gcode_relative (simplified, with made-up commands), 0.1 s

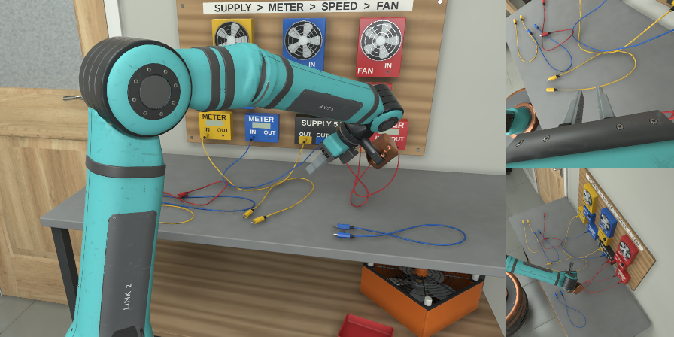R 689 -55 118, 2 66 -75, 100 -6 -3, 24. Camera -182 -471 499, 76 53 -37, 57 -82 -2

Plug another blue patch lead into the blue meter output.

G91 G1 X-10.1 Y-24.3 Z-5.8 A0.1 B-0.4 C4.9 S23.6
